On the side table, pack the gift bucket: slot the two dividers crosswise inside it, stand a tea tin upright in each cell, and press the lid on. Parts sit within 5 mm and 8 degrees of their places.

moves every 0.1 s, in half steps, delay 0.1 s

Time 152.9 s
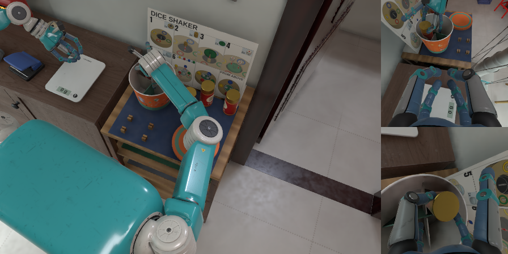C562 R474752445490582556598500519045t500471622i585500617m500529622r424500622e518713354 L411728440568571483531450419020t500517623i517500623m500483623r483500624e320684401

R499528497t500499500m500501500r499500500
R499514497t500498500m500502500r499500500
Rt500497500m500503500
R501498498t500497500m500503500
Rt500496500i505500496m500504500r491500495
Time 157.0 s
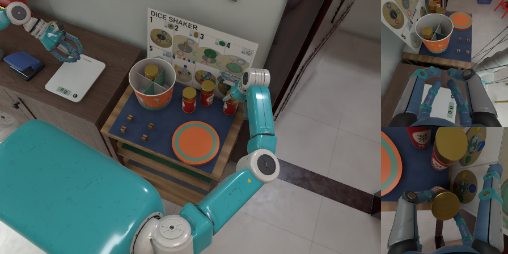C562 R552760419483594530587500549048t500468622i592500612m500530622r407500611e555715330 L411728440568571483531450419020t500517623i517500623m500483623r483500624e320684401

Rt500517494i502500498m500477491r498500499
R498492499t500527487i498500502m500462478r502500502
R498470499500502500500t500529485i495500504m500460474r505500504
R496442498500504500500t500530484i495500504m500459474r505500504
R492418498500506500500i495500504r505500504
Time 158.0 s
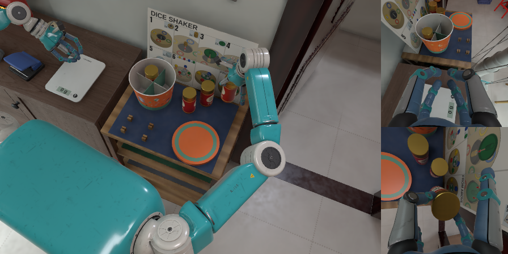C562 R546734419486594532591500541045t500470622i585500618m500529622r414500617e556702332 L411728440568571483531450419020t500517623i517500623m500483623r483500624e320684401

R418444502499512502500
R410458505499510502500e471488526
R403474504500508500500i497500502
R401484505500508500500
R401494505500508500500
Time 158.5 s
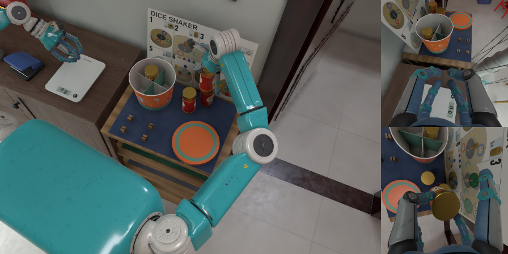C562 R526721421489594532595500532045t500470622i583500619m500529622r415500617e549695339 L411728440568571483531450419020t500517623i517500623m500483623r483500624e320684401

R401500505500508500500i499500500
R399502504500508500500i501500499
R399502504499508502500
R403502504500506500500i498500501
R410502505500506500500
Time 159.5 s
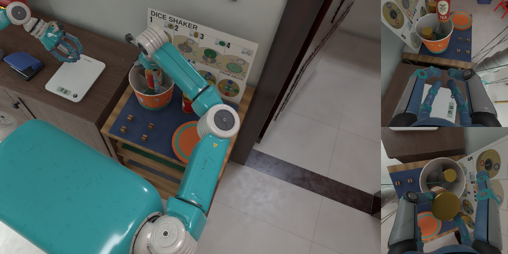C562 R478722424493594534598500519045t500470622i578500621m500529622r415500617e526692353 L411728440568571483531450419020t500517623i517500623m500483623r483500624e320684401

hold
hold
R499524497e502524501
R499552497500502500500
R499562497
R499560497
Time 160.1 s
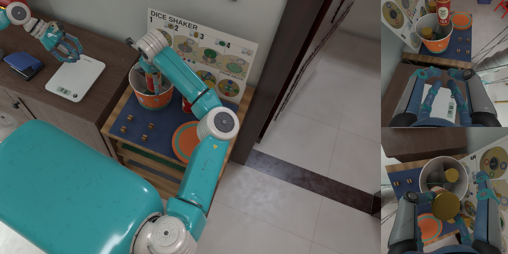C562 R478728424493594534598500519045t500470622i578500621m500529622r415500617e527697352 L411728440568571483531450419020t500517623i517500623m500483623r483500624e320684401

R498560499
R497562501
R498562504
R497560505
R498550504
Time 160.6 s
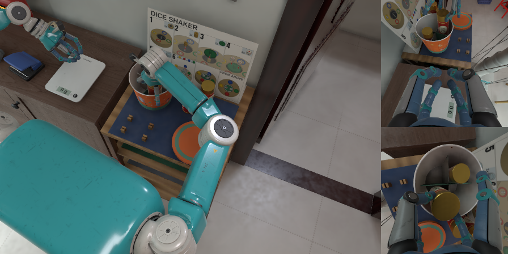C562 R478746425494594534598500518045t500470622i578500621m500529622r415500617e528707352 L411728440568571483531450419020t500517623i517500623m500483623r483500624e320684401

R499540502t500523490m500467483
R500534500t500508497m500488496
R498528499t500499500m500501500
R498514499t500498500m500502500
R499502497498500499500t500497500m500503500
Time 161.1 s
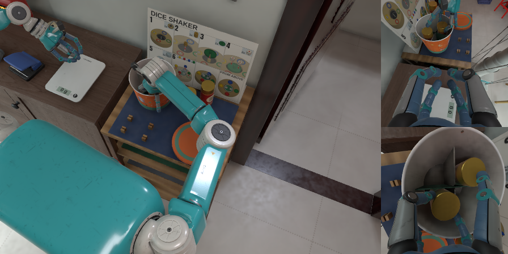C562 R478758425493594534598500519048t500469622i578500621m500530623r415500617e527713351 L411728440568571483531450419020t500517623i517500623m500483623r483500624e320684401

Rt500497500m500503500
hold
Ri503500498m500503500r498500499
Ri510500494m500503500r494500496 Lt500505502i507500502m500496502r493500502
Rt500499501i514500491r495500496 Lt500520505i529500506m500480505r478500505
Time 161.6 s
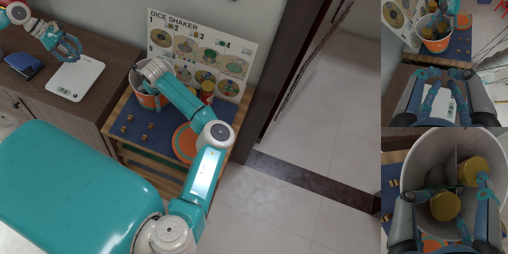C562 R478759425494594533598500519055t500465622i579500621m500534623r414500617e526713351 L411728440568571483531450419020t500517623i517500623m500483623r483500624e320684401

Lt500537504i549500502m500460504r447500500
Rt500499501i508500494r494500495 Lt500546499i563500489m500452499r433500487
Ri505500495r494500495 Lt500535496i555500480m500461495r448500485
Lt500522494
Ri503500498 Lr489500493
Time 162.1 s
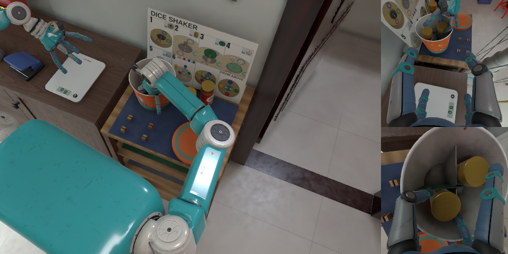C562 R478759425494594533598500519059t500464623i594500611m500536623r407500611e526713351 L411728440568571483531450419113t500564626i579500620m500437627r421500620e320684401

Lt500504498i507500495r491500493
Rr499500499 Lt500499500m500500499r492500494
R499476497 L521498495504500502500t500487500m500510499
R501448498e504482502 L548502489506502505500m500511499
R520438483501494507500 L574504484509502509500t500489500m500511500
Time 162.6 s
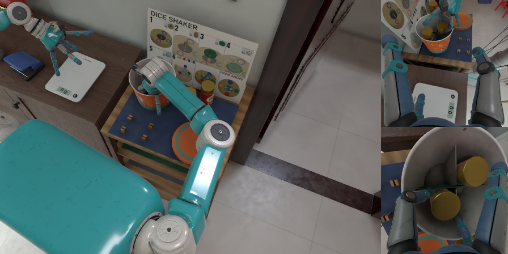C562 R478757425494594533598500519059t500464623i596500609m500536623r404500609e526712351 L413728440568571483531451419125t500569623i595500609m500431624r404500609e321685402

R543442464499488515500 L591506482511502510500t500493500m500511500
R565454448499486520500 L602506481512502511500t500495500m500512500e564528560
R573468437499486520500 L603508479514502512500t500495500m500512500e577522560
R577476434498486517500 L601508478514502512500t500495500m500512500e588516557
R578482432498488517500 L601508478512502511500t500494500m500505500
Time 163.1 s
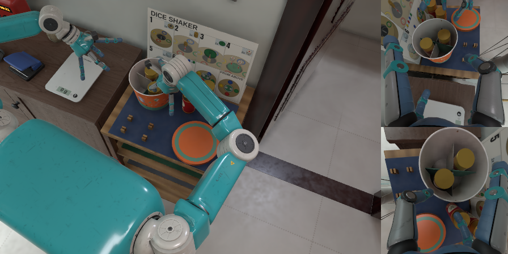C562 R490744415478592532595513528059t500464623i596500608m500536623r404500609e544711341 L437731435560579490534463413092t500555623i595500610m500449623r404500608e337693417

R580484433499490515500 L600506480512502511500t500493500m500505500
R581488431500490513500 L600508480511502513500t500492500m500504500
R578490432500488513500 L600506480511502513500t500502500m500502500
R578492432498486517500 L599506479512502511500t500493499i500500499m500516497r502500501
R580490433500486518500 L599508479511502510500t500496500i501500499m500501500r501500500
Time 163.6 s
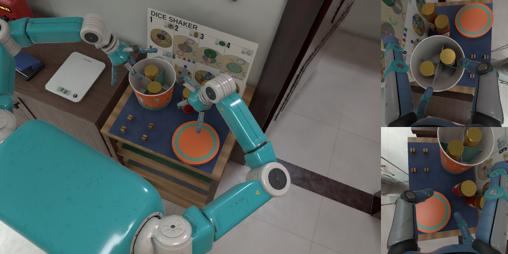C562 R512740396462588528589526538059t500464623i596500608m500536623r404500609e563716319 L466734430550587498535477409075t500546623i595500610m500457623r404500608e367696429

R580490433500486518500 L599510479509502509500i502500498r499500499
R580490433500486518500e523516424 L600512477509502509500i502500498e614492489
R580490433500488518500 L600514480509502509500i503500497e617490479
R577492434502488519500 L598516481511504510500
R573492437502488519500 L592522480511504513500i502500498
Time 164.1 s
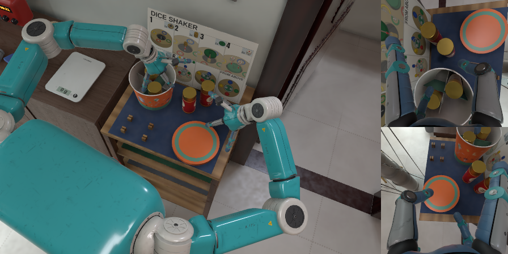C562 R534738377443579523577541549059t500464623i596500608m500536623r404500609e571720297 L493738424541591504535489407070t500542623i593500611m500459623r403500608e399694427

R562492446501490516500 L572524483511502513500
R546492459499492511500 L544526489509502509500
R525494477499494506500 L521518495506502505500i502500498
Li502500498
R501498498 Li504500496
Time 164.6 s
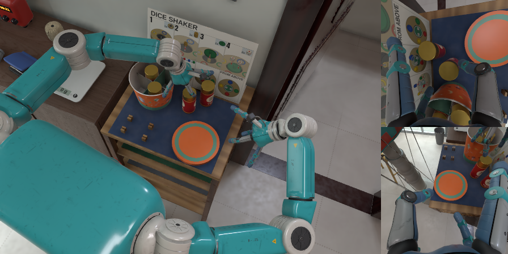C562 R548737364431571518566550556059t500464623i596500608m500536623r404500609e573720286 L510745421532594511533500405070t500542623i592500612m500458623r403500608e420696418

hold
hold
L498520499498500499500
L497540501t500497500m500503500
L497544501t500492498i503500497m500512498r502500502
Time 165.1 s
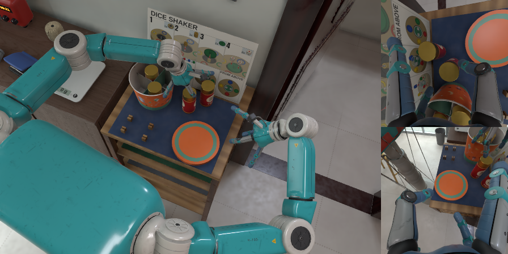C562 R549737364431571518566550556059t500464623i596500608m500536623r404500609e573720286 L510747421532594511533500405070t500542623i592500612m500458623r403500608e420697418

L498536499t500497500i504500496m500503500r501500500
L497532496t500491500m500509500
L499528497t500496500m500506500e501512498
L499516497t500484495i502500498m500523492r501500500e498506499
Lt500495500i504500496m500505500r497500497e500502500
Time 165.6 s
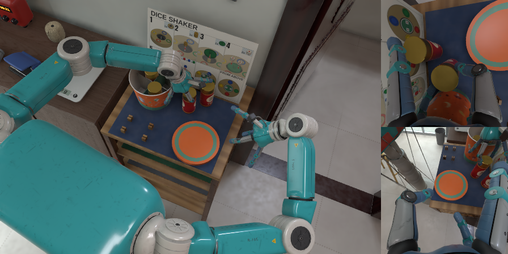C562 R548737364431571518566550556059t500464623i596500608m500536623r404500609e573720287 L510758421532594511533500405052t500533623i592500612m500468623r407500611e420703418

L498498499t500492498i504500497m500510497r497500497
Lt500481493i502500498m500526489r498500499
L498494499t500471485i498500501m500540475r501500501
L498468499t500471484i495500504m500540474r504500503
L500434500t500470484i495500504m500540474r505500504
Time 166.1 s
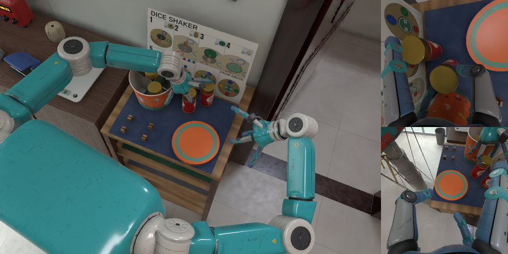C562 R549737364431571518566550555059t500464623i596500608m500536623r404500609e573720286 L510758421532594511533500405046t500530622i592500612m500471622r408500612e420703418

L501408498i495500504r505500504
L499394497t500471485i494500504r504500503
Re500500500 L497388501i495500504m500541474e497438496
L494388503e494436495
L481392510500502500500i496500502r501500501
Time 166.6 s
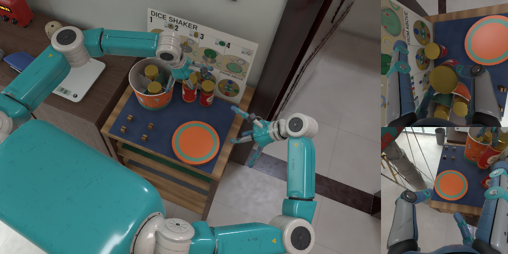C562 R549737364431571518566550556059t500464623i596500608m500536623r404500609e573720286 L510735421532594511533500405045t500529622i585500617m500471622r414500617e420690418

L469398520i499500501
L454408532500504500500
L440420541500508500500i499500501
L427442550500510500500i501500499
L423470553500510500500
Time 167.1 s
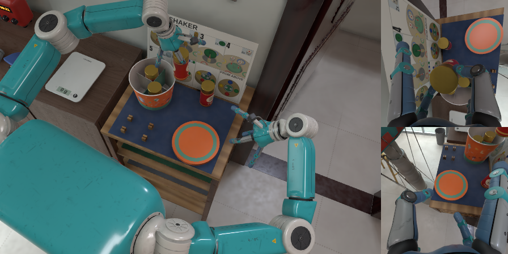C562 R549737364431571518566550556059t500464623i596500608m500536623r404500609e573720286 L500709428533594510529500404045t500529622i583500619m500471622r415500618e412678419

L440520541500510500500e442516524
L463564524500510500500e455534522
L484572510500508500500
L495554502500506500500
L498526499
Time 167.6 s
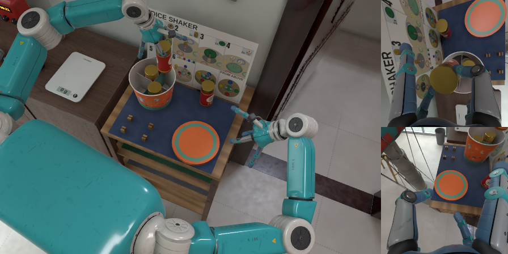C562 R548737364431571518566551555059t500464623i596500608m500536623r404500609e573720287 L487716438534594506520500402045t500529622i580500620m500471622r415500618e399683426

hold
L499496497
hold
hold
hold
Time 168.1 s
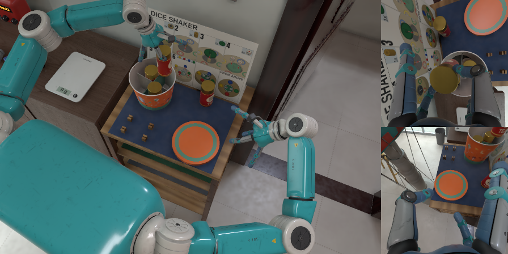C562 R549737364431571518566550556059t500464623i596500608m500536623r404500609e573720287 L487720438534594506519500402045t500529622i580500620m500471622r415500618e398685426

hold
hold
L499496497
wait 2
L497522496
L497550496502498501500
L496562498
L498562499
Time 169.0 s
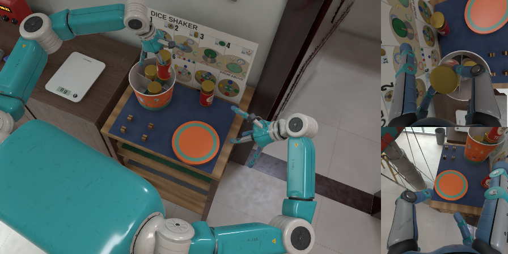C562 R548737364431571518566550555059t500464623i596500608m500536623r404500609e573720286 L487728438533594507519500402045t500529622i580500620m500471622r415500618e397688427

L496562498
L495562497
L492562498e487528503
L492560498
L493548496
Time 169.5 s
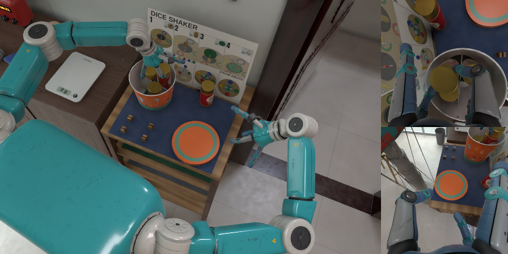C562 R549737364431571518566550556059t500464623i596500608m500536623r404500609e573720287 L486746438533594507520500402045t500529622i580500620m500471622r415500618e395698428

L496540495t500477490i504500498m500533482
L498532499t500492497i501500499m500513496
L498528499t500501500i499500500m500499500
L498514499t500502500i499500501m500498500
Lt500503500m500497500
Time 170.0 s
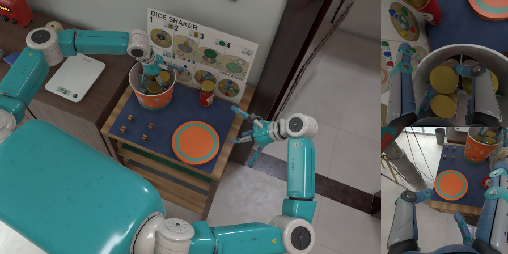C562 R549737364431571518566550555059t500464623i596500608m500536623r404500609e573720286 L485757438534594507520500402049t500531622i580500620m500469623r415500618e395704428

Lt500503500i501500500m500497500
Lt500503500i502500499m500496500r498500499
L499494497i507500496r495500496
L499470497r495500496
L504442497501498498500t500501501i509500493
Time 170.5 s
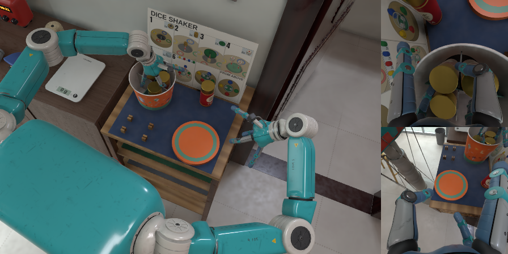C562 R548737364431571518566550555059t500464623i596500608m500536623r404500609e573720286 L485756438533594507520500402057t500535622i584500618m500465623r414500617e394704428

L529430492502494496500t500501501i507500495m500499500r491500492
L557430486502492496500t500505501m500495501
L579446482500492496500t500506500i509500492m500494500e574472480
L590462479500494496500i506500494m500495500r494500495e585476470
L594474479502496496500i506500495
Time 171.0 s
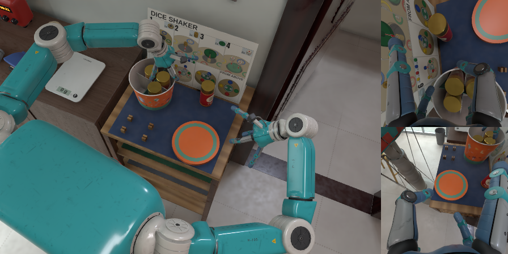C562 R549737364431571518566550555059t500464623i596500608m500536623r404500609e573720287 L499740435536593509525500403067t500540623i592500612m500460623r409500613e405696425

L597480478503496495500i505500495r495500496
L594490479503494495500i503500497
L587496480503494495500i503500498
L565510484503494495500i503500497
L539520491503494495500i503500497
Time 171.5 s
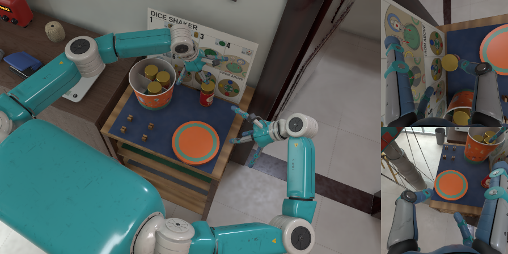C562 R549737364431571518566550555059t500464623i596500608m500536623r404500609e573719286 L524738429539591512530500405070t500542623i594500610m500459623r404500609e430694410

L514514498i501500499
L503504499
L498498499500498500500
hold
hold
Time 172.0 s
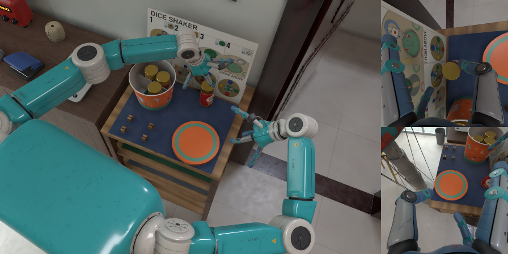C562 R549737364431571518566550556059t500464623i596500608m500536623r404500609e573719286 L527741429540591514533500405070t500542623i596500608m500459623r404500608e435696406

L501524498
L501552498500502500500t500497500m500503500
L500558500t500492499i499500501m500512498r501500501
L498552499t500497500i501500500m500503500r501500500
L499544497t500491500m500509500
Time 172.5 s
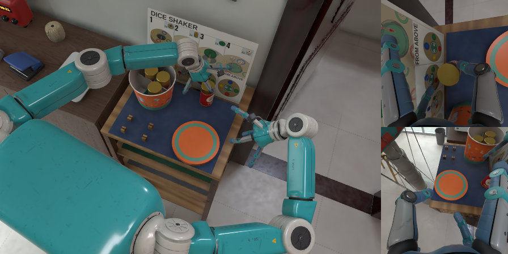C562 R549737364431571518566550555059t500464623i596500608m500536623r404500609e573719286 L528752429540591513532500405060t500537623i596500609m500464622r404500609e436701405

L499536497t500496500m500504500
L498518499t500485496i498500502m500521494r500500499
L498504499t500496500i500500499m500504500r497500497
Lt500497500m500505500
Lt500484495i499500501m500521492r498500498
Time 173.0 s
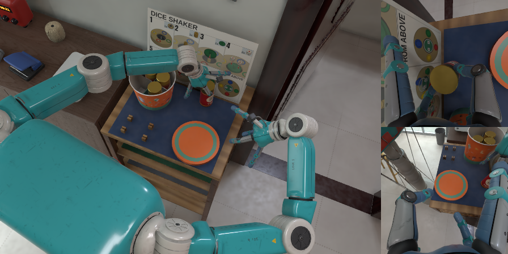C562 R548737364431571518566550556059t500464623i596500608m500536623r404500609e573719286 L528759429540591513532500405048t500532623i594500610m500470622r408500612e436706404

L499492497t500473488i498500502m500536480r501500500
L499470497t500470484i496500503m500540474r503500502e497482505
L498440499501502498500t500469484i495500504m500541474r503500502e494464512
L491416500t500470484i495500504r502500501e486454518
L482404500500504500500i495500504e480450521
L470400500500506500500r499500499
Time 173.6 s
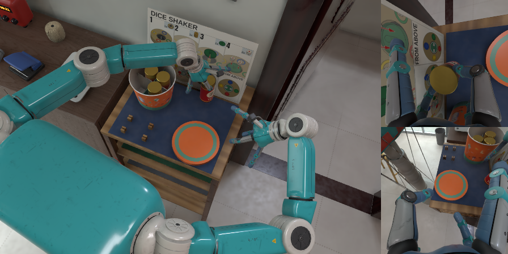C562 R549737364431571518566550556059t500464623i596500608m500536623r404500609e573720286 L527748429540590513531500405045t500529622i589500615m500471622r416500618e434699407

L457406500
L442416504500504500500
L426428504499506502500
L414446505499506502500
L408462504500504500500e405482543
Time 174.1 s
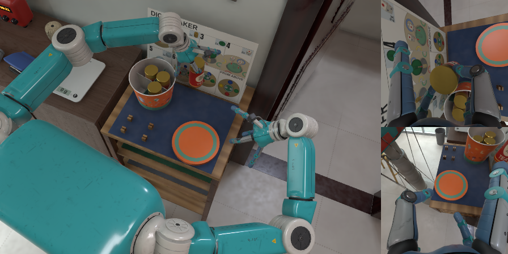C562 R549737364431571518566550556059t500464623i596500608m500536623r404500609e573720287 L513724430541591512526501404045t500529622i585500618m500471622r419500620e420688417

L401478505500504500500
L398488506497504501500
L398498506497504501500
L401502505500504500500
L402504503500504500500
